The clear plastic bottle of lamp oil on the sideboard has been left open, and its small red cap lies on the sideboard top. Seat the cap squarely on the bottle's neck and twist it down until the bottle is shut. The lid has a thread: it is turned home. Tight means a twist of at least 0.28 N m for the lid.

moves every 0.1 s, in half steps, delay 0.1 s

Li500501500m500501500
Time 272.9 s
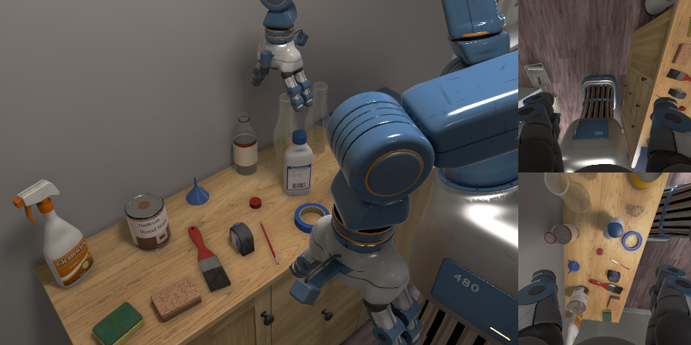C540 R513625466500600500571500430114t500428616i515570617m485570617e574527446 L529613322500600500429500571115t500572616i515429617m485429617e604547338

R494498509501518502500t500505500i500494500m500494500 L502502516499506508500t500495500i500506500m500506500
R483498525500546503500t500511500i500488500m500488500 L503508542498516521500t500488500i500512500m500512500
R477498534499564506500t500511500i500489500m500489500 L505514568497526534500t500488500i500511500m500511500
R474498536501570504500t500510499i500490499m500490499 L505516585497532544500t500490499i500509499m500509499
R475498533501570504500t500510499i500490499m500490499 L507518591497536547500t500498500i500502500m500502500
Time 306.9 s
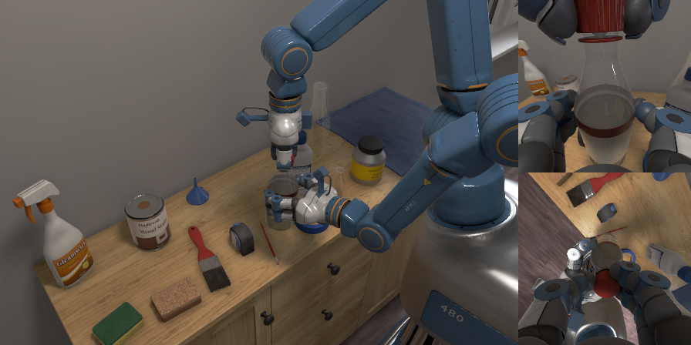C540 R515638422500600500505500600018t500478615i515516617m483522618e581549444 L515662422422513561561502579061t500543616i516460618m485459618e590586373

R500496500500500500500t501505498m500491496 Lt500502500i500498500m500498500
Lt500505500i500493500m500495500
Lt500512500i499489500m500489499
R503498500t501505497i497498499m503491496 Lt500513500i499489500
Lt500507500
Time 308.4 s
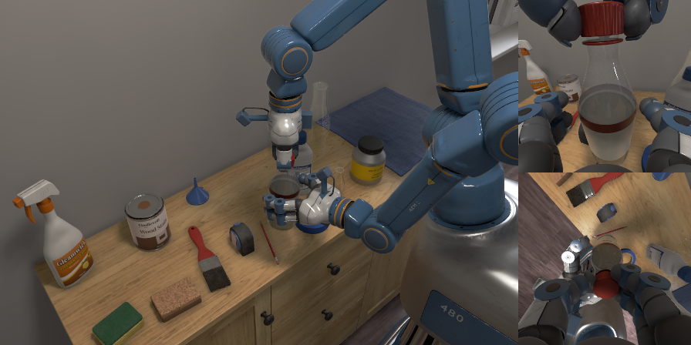C540 R515637422500600500505500600018t500478616i514517617m482521617e581549444 L519661419421513560561501579085t500554616i515447618m485447617e592584371

R482498547t500506497m506492496 L549492462e513476483
R475498565 L545492467e512480482
R469498574500496500500 L536494474e509484486
R469498577500492500500 L519496486
R470498578500492500500
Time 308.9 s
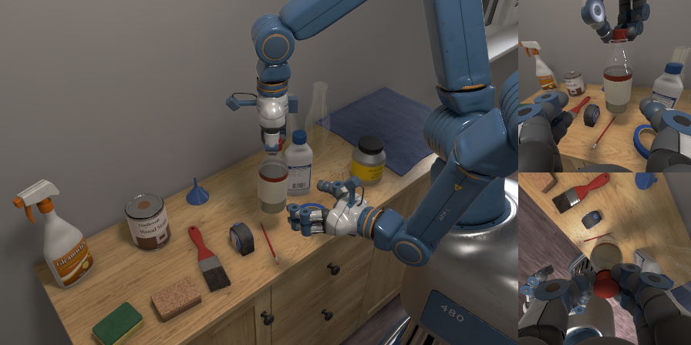C540 R507638439500600500502500600018t500478615i514517617m482522617e577550444 L529659411421513560561501579085t500554616i515447618m485447617e594578368

R471498580500490500500
R474498580501490502500
R479500580501490502500m506492496
R481500580502490499500
R484502583502490499500
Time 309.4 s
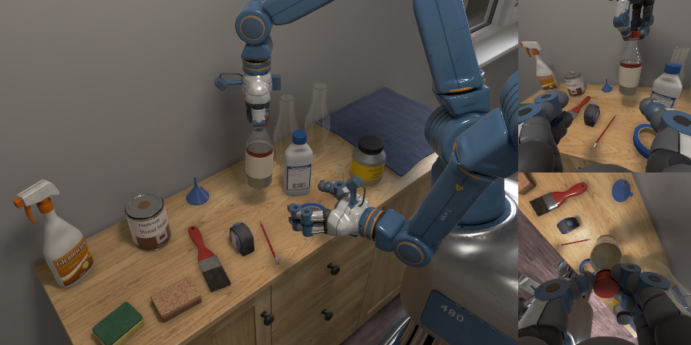C540 R500638462500600500492500600018t500478615i514517617m483522617e569553445 L529659411421513560561501579085t500554616i515447618m485447617e594578368

R485504582500490500500
R489506580500490500500
R489512580501490502500
R490528569
R493542552
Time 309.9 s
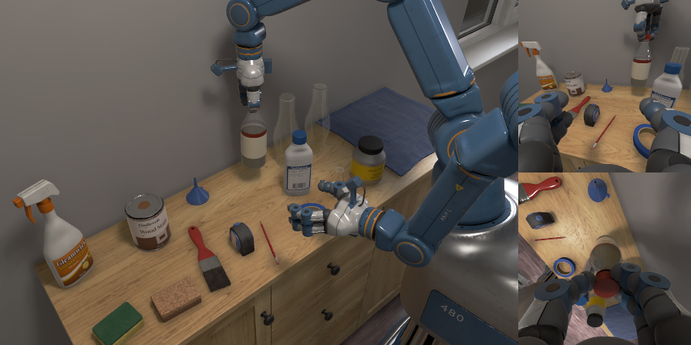C540 R497643484500600500484500599018t500478615i514517617m483522617e559559448 L529659411421513560561501579085t500554616i515447618m485447617e594578368

R495548531
R498548514e483518515
R501544504
R501534502
R502526499m507492497
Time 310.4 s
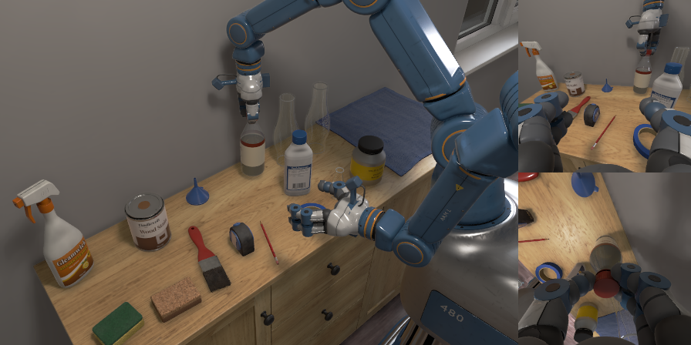C540 R496655488500600500484500599018t500478615i514517617m483522617e554564451 L529659411421513560561501579085t500554616i515447618m485447617e594579368

R502518499
R502506499
hold
hold
R500498500
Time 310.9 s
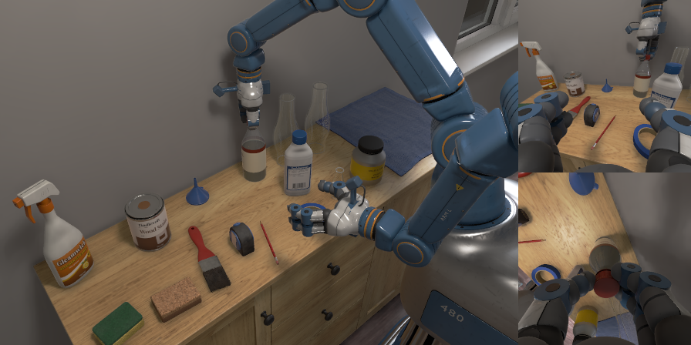C540 R496659488500600500484500599018t500478615i515517617m484523618e552565452 L529659411421513560561501579085t500554616i515447618m485447617e594578368

Rt500504499i498499500m504493497
R500496500t500501499i499500500m501498499
Rt500499500i500501500m500501500
R500496500t500499500m500501500
Rt500498500i499502500m501502500
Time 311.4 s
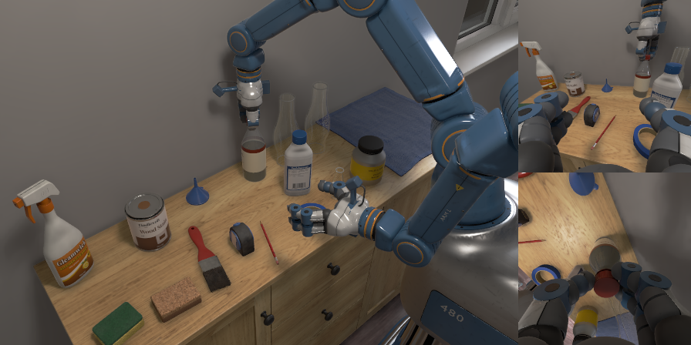C540 R496658488500600500484500599021t500477616i516518617m483524618e552565452 L529659411421513560561501579085t500554616i515447618m485447617e594579368

R501496502t500498500i499503500m501502500
Rt500494500i499508500m501506500
Rt500487499i500514500m501510499
R502496499t500485499i500514500
R502480499t500491500
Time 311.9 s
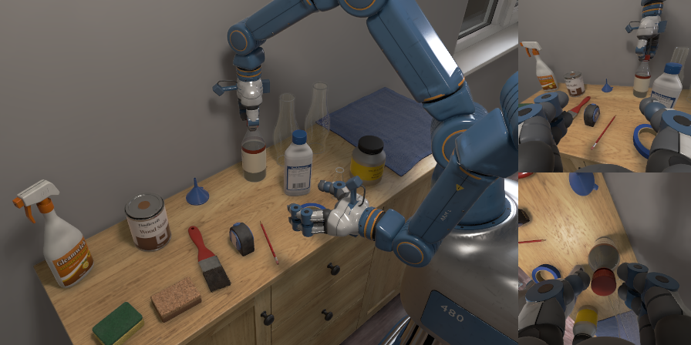C540 R496658488500600500484500599037t500468616i515526617m484530618e552565452 L529659411421513560561501579085t500554616i515447618m485447617e594579368

R500462500t500498500
R500446500
R502436499
R500442500
R500456500
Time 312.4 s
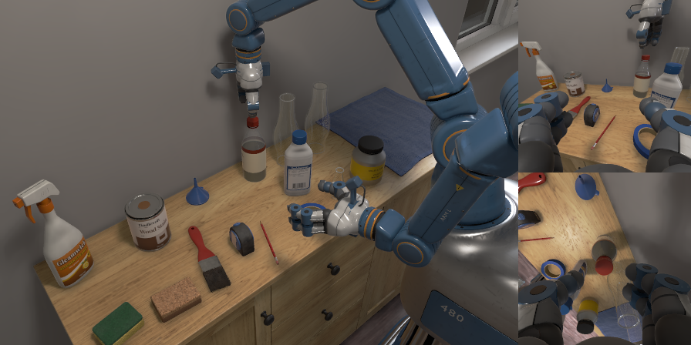C540 R496643488500600500484500599048t500463616i515534617m484535617e557561450 L529659411421513560561501579085t500554616i515447618m485447617e594579368

R500476500
hold
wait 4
R498502501
hold
hold
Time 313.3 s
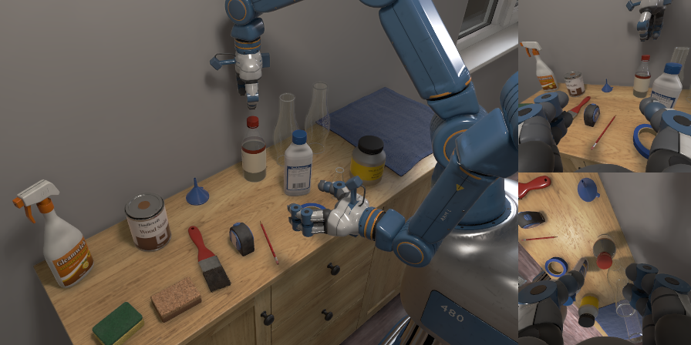C540 R496641488500600500484500599048t500464616i515534617m484535617e558560450 L529659411421513560561501579085t500554616i515447618m485447617e594579368

hold
hold
hold
hold
hold
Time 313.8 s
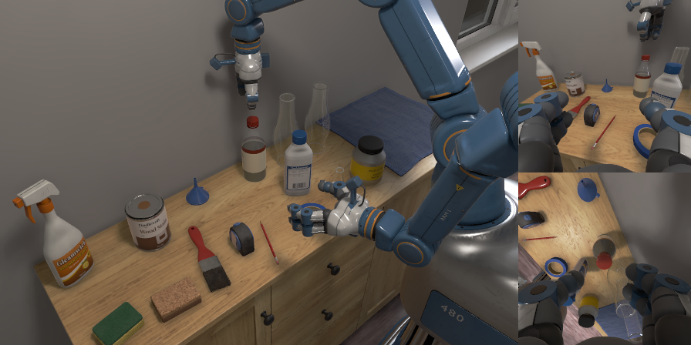C540 R496641488500600500484500599048t500464616i515534617m484535617e558561450 L529659411421513560561501579085t500554616i515447618m485447617e594579368

hold
hold
hold
hold
hold
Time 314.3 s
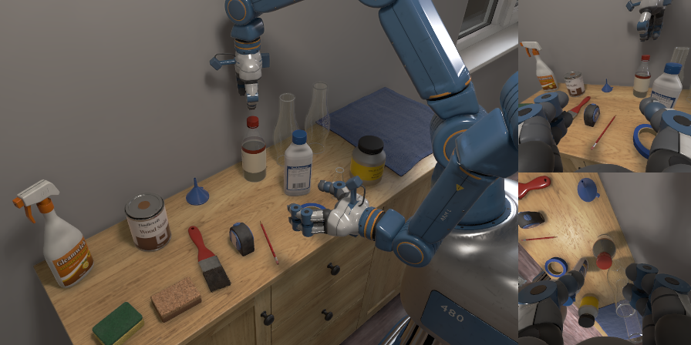C540 R496641488500600500484500599048t500464616i515534617m484535617e558561450 L529659411421513560561501579085t500554616i515447618m485447617e594579368

done
